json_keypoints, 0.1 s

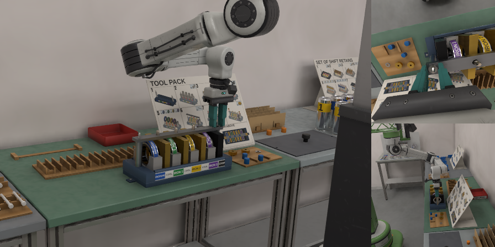R 680 -206 150, 0 0 -100, 0 100 0, 27. Base. Camera -594 866 584, 78 -57 -26, -58 -81 5
{"arm": {"points": [680.1, -206.0, 270.1, 679.6, -229.7, 150.1, 679.7, -182.3, 150.1]}, "base": [0.0, 0.0, 0.000]}

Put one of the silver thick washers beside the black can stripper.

{"arm": {"points": [679.9, -207.3, 282.8, 679.4, -231.1, 162.8, 679.5, -183.6, 162.8]}}
